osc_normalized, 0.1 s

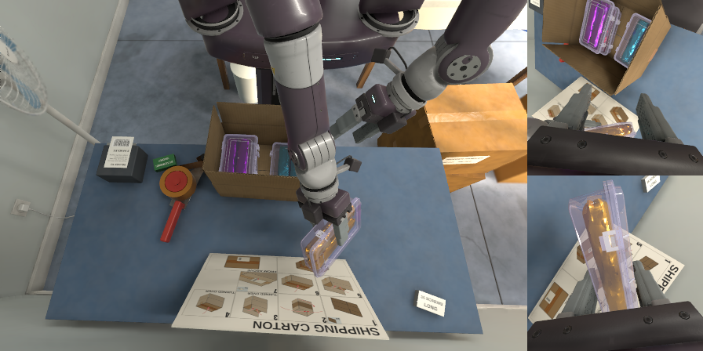R 511 79 263, 50 30 -81, 48 69 55, 51. L 313 110 342, 10 -48 -87, -17 85 -49, 65. Base. Camera 589 -53 825, -34 -3 -94, -3 100 -2

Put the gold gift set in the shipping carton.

[-0.009, -0.002, 0.004, 0.000, 0.000, 0.000, 0.04, -0.009, -0.002, 0.003, 0.000, 0.000, 0.000, -0.39, 0.000, 0.000, 0.000]
